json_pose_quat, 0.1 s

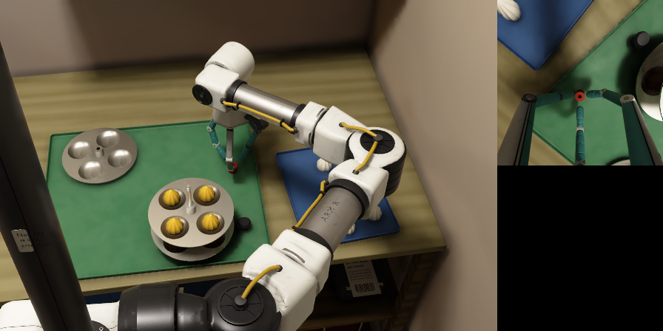R 636 -228 44, 0 0 -100, -35 94 0, 31, tips 0 -22 199, 19 11 199, -19 11 199. Base. Camera -328 -182 1164, 64 -6 -76, -8 -100 1
{"arm": {"position": [0.636, -0.228, 0.044], "rotation": [0.002, -0.176, 0.984, -0.001], "gripper": 0.031, "thumb": [0.000, -0.022, 0.199], "index": [0.019, 0.011, 0.199], "middle": [-0.019, 0.011, 0.199]}, "base": [0.000, 0.000, 0.000]}

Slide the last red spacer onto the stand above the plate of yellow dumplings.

{"arm": {"position": [0.637, -0.228, 0.024], "gripper": 0.026, "thumb": [0.000, -0.019, 0.199], "index": [0.016, 0.009, 0.199], "middle": [-0.016, 0.009, 0.199]}}
